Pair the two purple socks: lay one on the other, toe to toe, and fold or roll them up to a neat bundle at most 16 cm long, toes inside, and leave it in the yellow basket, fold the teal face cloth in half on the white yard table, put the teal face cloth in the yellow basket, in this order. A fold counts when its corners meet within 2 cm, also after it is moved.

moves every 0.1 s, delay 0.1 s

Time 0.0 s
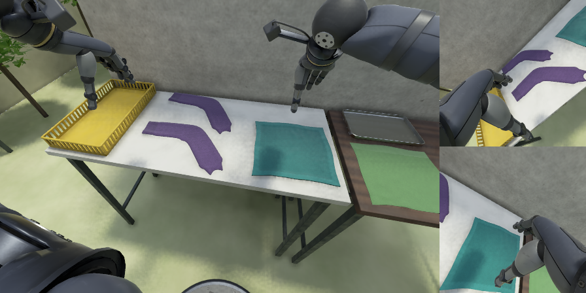C547 R554566356500600500537500593096t515488623i521606624m504606625r487607622l472604602e602526275 L441553342500600500464500407096t515512623i521394624m504394625r487393622l472396602e376551285

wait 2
R499501500500501501500
R498502499500502503500
R496504499499503506500e501500499
R494505499499505508500e501500499
R493506499499507510500e501501500
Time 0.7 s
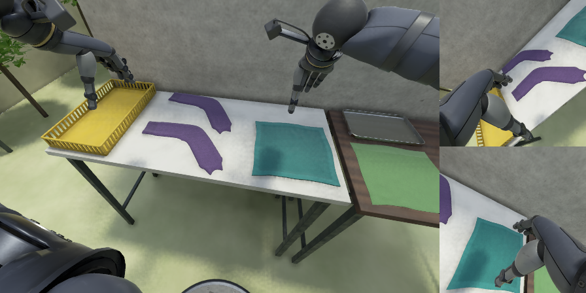C547 R553567356494600499540503592096t515488623i521606624m504606625r487607622l472604602e602526275 L441553342500600500464500407096t515512623i521394624m504394625r487393622l472396602e376551285

R491507499498508513500e502501499
R490508499498510515500e502502499
R490508498497512516500e502502499
R488509498496513518500e503501498
R487508499495515521500e503502499
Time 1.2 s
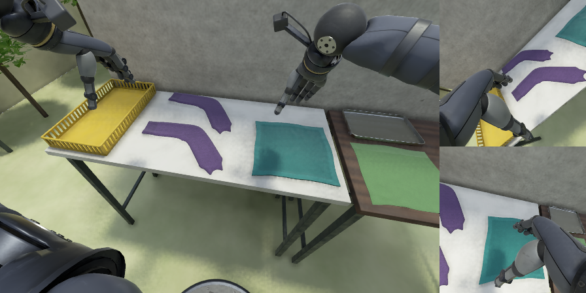C547 R546571355467595499553519582096t515488623i521606624m504606625r487607622l472604602e603527275 L441553342500600500464500407096t515512623i521394624m504394625r487393622l472396602e376551285

R487508499494518522500e503503499
R487508499493520523500e503504499
R486506499492522525500e504504498
R486504500490525526500e504503498
R487504501488527527500e503503499
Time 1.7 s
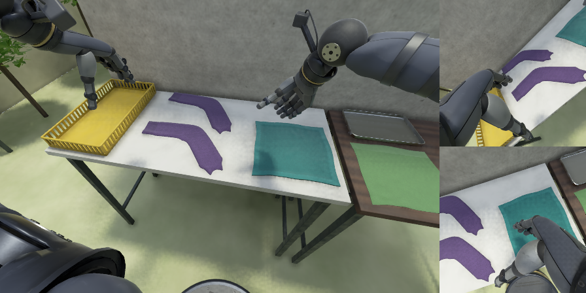C547 R537574355431572508563555555096t515488623i521606624m504606625r487607622l472604602e604528274 L441553342500600500464500407096t515512623i521394624m504394625r487393622l472396602e376551285

R488503503486528529500e504504498
R489502504484529530500e504504498
R489499505483531531500e504504498
R488497506481533532500e503505499
R487495508479533534500e502506500
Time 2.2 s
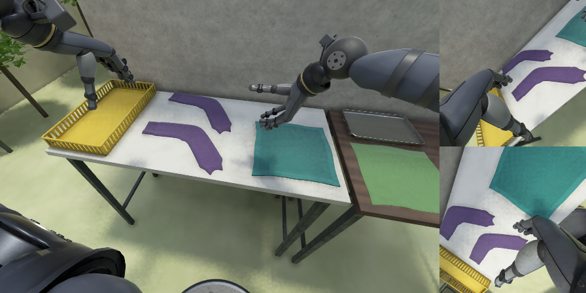C547 R530574359414532539536593502096t515488623i521606624m504606625r487607622l472604602e606530273 L441553342500600500464500407096t515512623i521394624m504394625r487393622l472396602e376551285

R486492511477533537500e501505501
R484488513476534540500e500506502
R480483515475534543500e498506503
R478478516475533546500
R478474516477530546500
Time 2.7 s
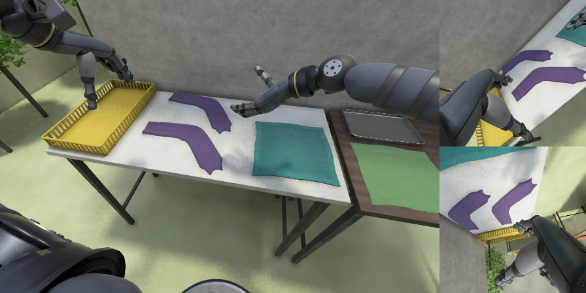C547 R521566368442503581452579463096t515488623i521606624m504606625r487607622l472604602e606533274 L441553342500600500464500407096t515512623i521394624m504394625r487393622l472396602e376551285

R479472516480527545500
R483473516483525543500
R488476514484524541500
R493480513484523540500
R497486512485522538500
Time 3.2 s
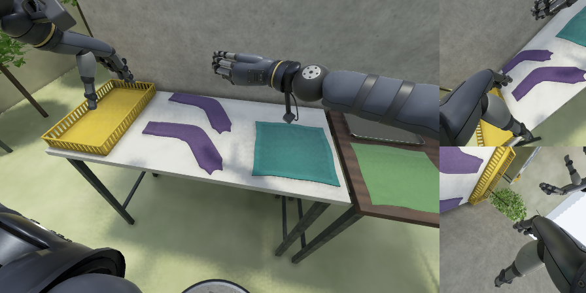C547 R514552378490509599401495490096t515488623i521606624m504606625r487607622l472604602e601538279 L441553342500600500464500407096t515512623i521394624m504394625r487393622l472396602e376551285

R502491511485522535500
R505497509485522533500
R508503506485523531500e489508507
R510509503484523530500e488505507
R513514500483524528500e489505506
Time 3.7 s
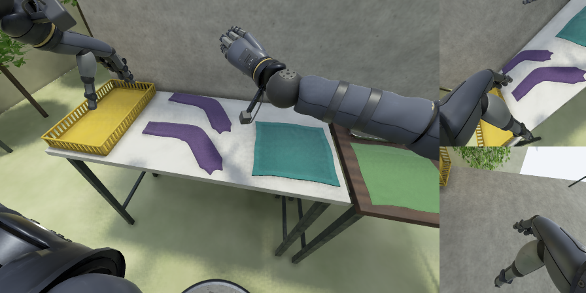C547 R518552382515537592424445534096t515488623i521606624m504606625r487607622l472604602e596543283 L441553342500600500464500407096t515512623i521394624m504394625r487393622l472396602e376551285

R515522496481524527500e489506506
R516528493480524526500e490503505
R518532489479526525500e491501504
R519534485478527524500e493500503
R519534481479526522500e495497502
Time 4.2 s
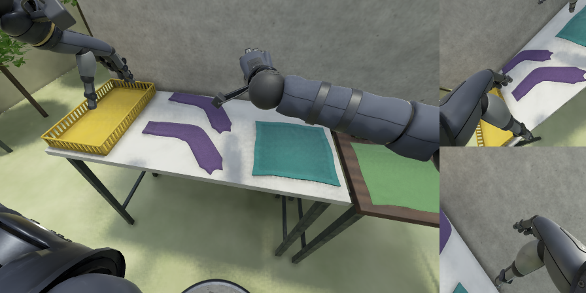C547 R527568377522577560482442580096t515488623i521606624m504606625r487607622l472604602e591545285 L441553342500600500464500407096t515512623i521394624m504394625r487393622l472396602e376551285

R519532480481525519500e497495501
R518528480483524516500e497495501
R517523481485523513500e497494501
R515519481487521511500e497493501
R514516482488520510500e500493499
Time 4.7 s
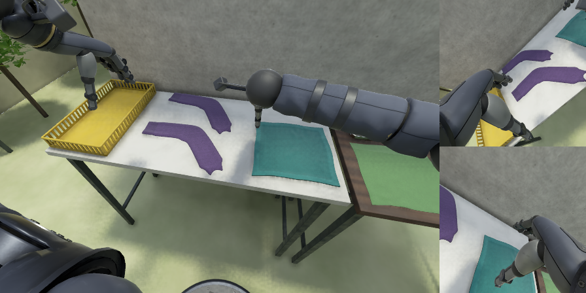C547 R536585365512596524537473589096t515488623i521606624m504606625r487607622l472604602e589544286 L441554342500600500464500407096t515512623i521394624m504394625r487393622l472396602e376552285

R513513483490518508500e500492499
R511510485492516506500e500493499
R509509486493514505500e499495500
R508507488494512504500e500498500
R507504491495509503500e500497500
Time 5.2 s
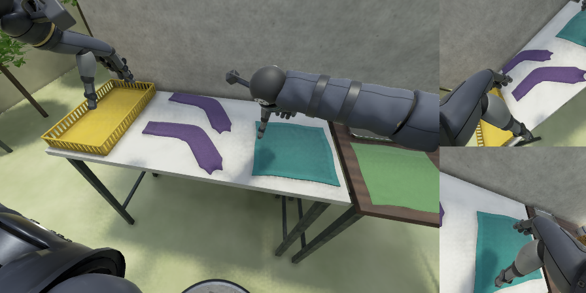C547 R542591356503600506565494576096t515488623i521606624m504606625r487607622l472604602e589540286 L441553342500600500464500407096t515512623i521394624m504394625r487393622l472396602e376551285

R505503493496507502500e499496500
R503502495497505501500
R501502497498503501500
hold
hold
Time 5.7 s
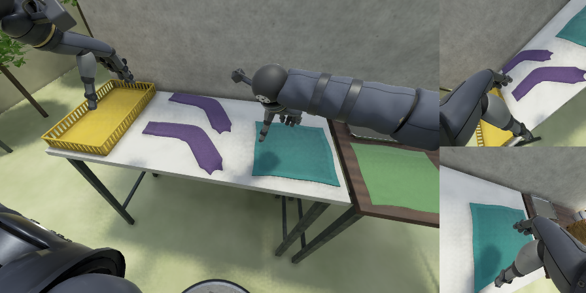C547 R543593352500600500573500569096t515488623i521606624m504606625r487607622l472604602e589539286 L441553342500600500464500407096t515512623i521394624m504394625r487393622l472396602e376551285

hold
B500500503
B500500511
B500500523
L499500499 B500500535
R498499500 L498500499 B500500545
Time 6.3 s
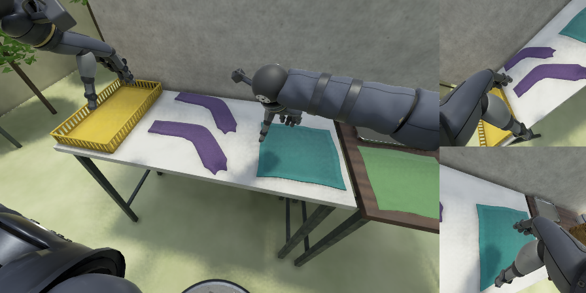C547 R543593353500600500572500569096t515488623i521606624m504606625r487607622l472604602e590539284 L441553342500600500464500407096t515512623i521394624m504394625r487393622l472396602e377551287

B500500554
B500500562
L499499499 B500500569
R499500499 B500500574
B500500577
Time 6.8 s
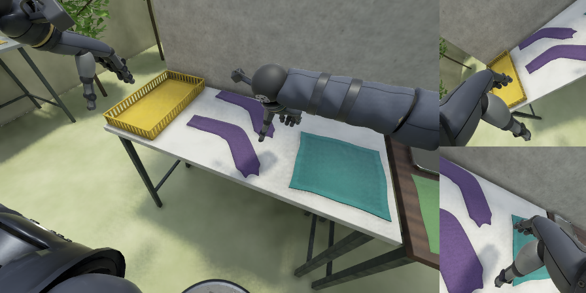C547 R543593353500600500572500569096t515488623i521606624m504606625r487607622l472604602e591539283 L441553342500600500464500407096t515512623i521394624m504394625r487393622l472396602e378552288

R499500500 B500500578
B500500577
B500500574
B500500569
B500500563
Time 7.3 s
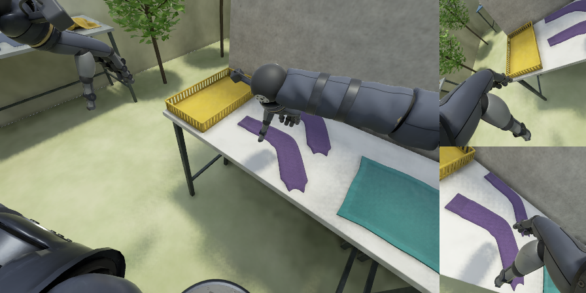C547 R543593353500600500572500569096t515488623i521606624m504606625r487607622l472604602e589539286 L441553342500600500464500407096t515512623i521394624m504394625r487393622l472396602e376552285

L501500500 B500500556
B500500547
R502500499 B500500536
B500500525
L502500500 B500500513
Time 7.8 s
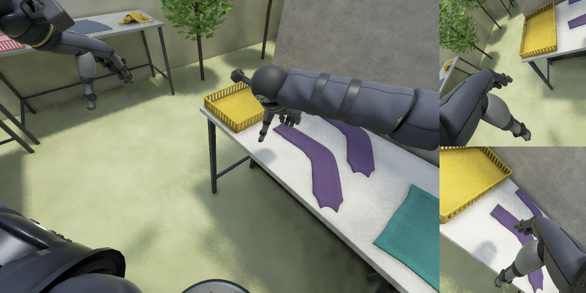C547 R543593352500600500572500569096t515488623i521606624m504606625r487607622l472604602e590539285 L441553342500600500464500407096t515512623i521394624m504394625r487393622l472396602e377552286

R502500500 L503500500
B500500501
B500500502
B500500504
L499500500 B500500506
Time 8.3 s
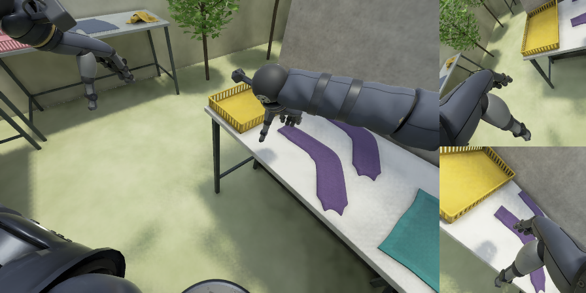C547 R543593353500600500572500569096t515488623i521606624m504606625r487607622l472604602e589539285 L441553342500600500464500407096t515512623i521394624m504394625r487393622l472396602e376551285

B500500508
B500500509
B500500510
B500500512
B500500513
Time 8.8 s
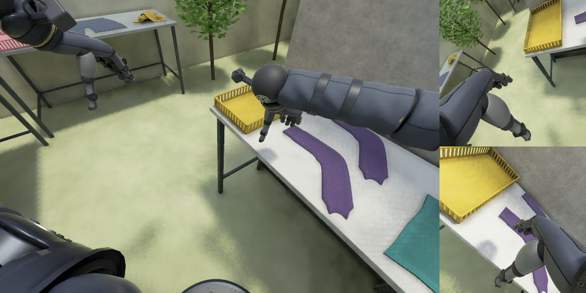C547 R543593353500600500572500569096t515488623i521606624m504606625r487607622l472604602e589539286 L441553342500600500464500407096t515512623i521394624m504394625r487393622l472396602e376551285

B500500514
B500500514
B500500515
B500500516
B500500517
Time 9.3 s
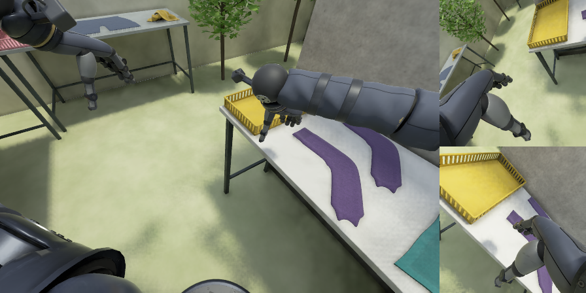C547 R543593353500600500572500569096t515488623i521606624m504606625r487607622l472604602e589539286 L441553342500600500464500407096t515512623i521394624m504394625r487393622l472396602e376551285

B500500517
B500500517
B500500517
B500500518
B500500518
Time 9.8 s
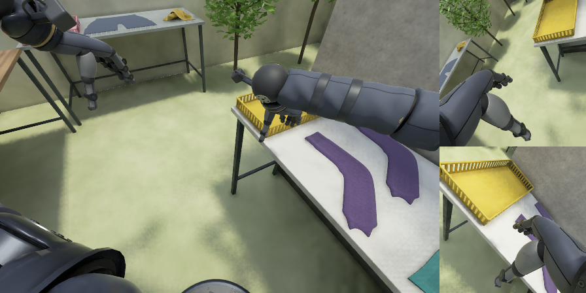C547 R543593353500600500572500569096t515488623i521606624m504606625r487607622l472604602e590539285 L441553342500600500464500407096t515512623i521394624m504394625r487393622l472396602e377551286

B500500518
B500500517
B500500516
B500500515
B500500515
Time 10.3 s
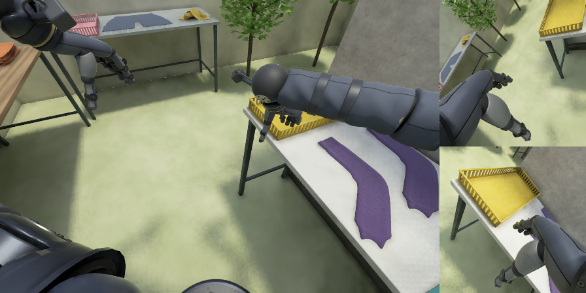C547 R543593353500600500572500569096t515488623i521606624m504606625r487607622l472604602e589539286 L441553342500600500464500407096t515512623i521394624m504394625r487393622l472396602e376551285

B500500515
B500500514
B500500512
B500500511
B500500510
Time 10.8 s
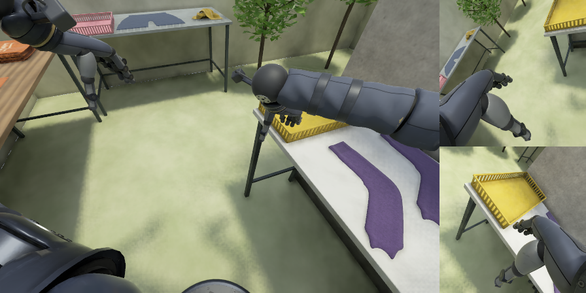C547 R543593353500600500572500569096t515488623i521606624m504606625r487607622l472604602e590539285 L441553342500600500464500407096t515512623i521394624m504394625r487393622l472396602e376551286

B500500508
B500500507
B500500506
B500500504
B500500502
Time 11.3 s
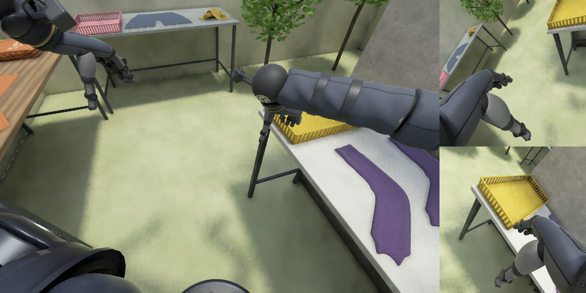C547 R543593353500600500572500569096t515488623i521606624m504606625r487607622l472604602e589539285 L441553342500600500464500407096t515512623i521394624m504394625r487393622l472396602e376551285

hold
hold
hold
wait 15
B503500502
B512500507
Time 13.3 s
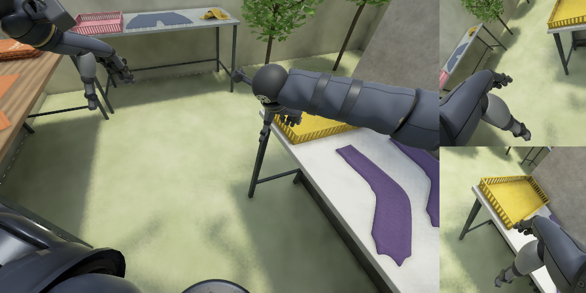C547 R543593353500600500572500569096t515488623i521606624m504606625r487607622l472604602e589539286 L441553342500600500464500407096t515512623i521394624m504394625r487393622l472396602e376551285

B526500515
B540501523
L501502505 B550501530
R500502503 B557502533
R499500501 B559502534
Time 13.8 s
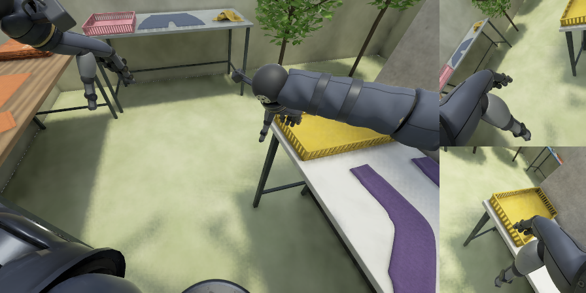C547 R543593353500600500572500569096t515488623i521606624m504606625r487607622l472604602e589539281 L441553342500600500464500407096t515512623i521394624m504394625r487393622l472396602e376551283

L499500499 B558502533
B553502529
B544501525
B532501518
R500498496 L500498497 B518500510
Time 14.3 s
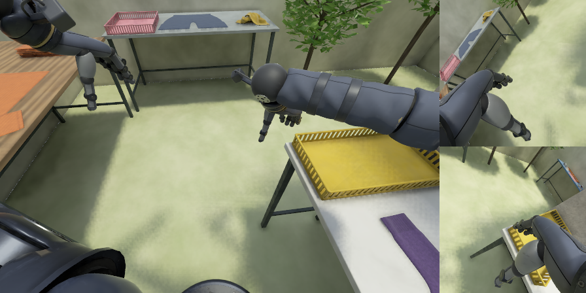C547 R543593352500600499572501569096t515488623i521606624m504606625r487607622l472604602e589539282 L441554341500600500464500407096t515512623i521394624m504394625r487393622l472396602e376552283

B506500502
B499500493
B499500486
B500500477
R502502502 L502501502 B500500470
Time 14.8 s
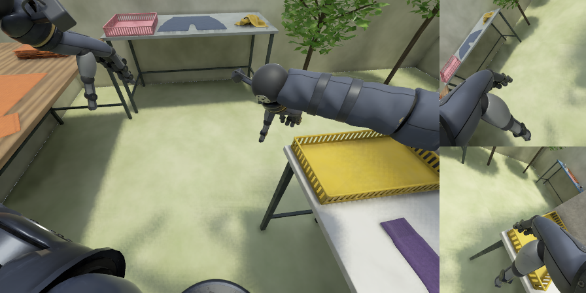C547 R544592353500600500572500569096t515488623i521606624m504606625r487607622l472604602e589539287 L441553342500600500464500407096t515512623i521394624m504394625r487393622l472396602e376551285

R502501501 B500500462
L501499499 B500500456
L501499499 B500500449
R501500500 B500500443
B500500438
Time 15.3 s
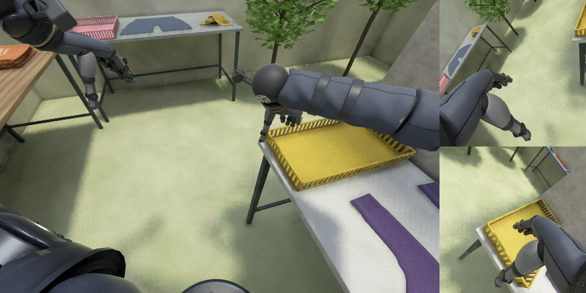C547 R544592352500600500572500569096t515488623i521606624m504606625r487607622l472604602e588539288 L442553342500600500464500407096t515512623i521394624m504394625r487393622l472396602e375551283

L501500500 B500500433
R501500499 B500500428
B500500424
L501500500 B500500422
B500500420
